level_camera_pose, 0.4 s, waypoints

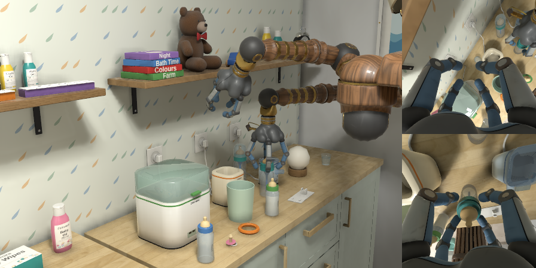R 265 577 1778, 0 100 0, 100 0 -7, 70, tips 0 -45 178, 44 0 178, 0 44 178, -45 0 178. L 69 292 1616, -33 75 58, 84 -5 54, 50, tips 0 35 179, 35 0 179, 0 -35 179, -34 0 178. Base. Camera 1561, 0 24 97, 100 2 0
R566644694500600500600500493070t500500500i500500500m500500500r500500500 L517573654467575558584495554050t500500500i500500500m500500500r500500500 B500500500

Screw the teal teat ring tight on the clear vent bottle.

R566644694500600500600500499064t500503501i497500501m500497501r503500501 L517573654467575558584495554051i501500500
